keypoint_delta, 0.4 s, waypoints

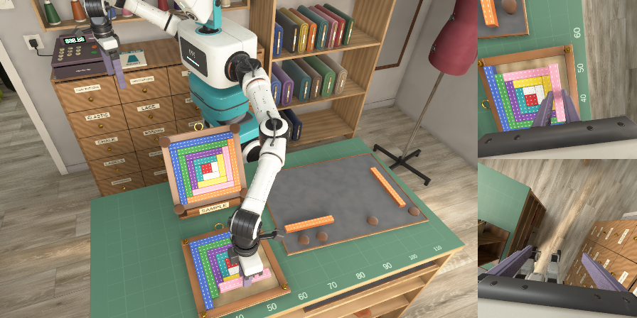R -473 595 1112, 0 100 0, -57 0 82, 128. L 17 875 447, 1 100 1, 32 0 -95, 23. Base. Camera 939, 0 68 74, 100 0 0

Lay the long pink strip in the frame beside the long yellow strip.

R500500500 L499502500494501521508501478
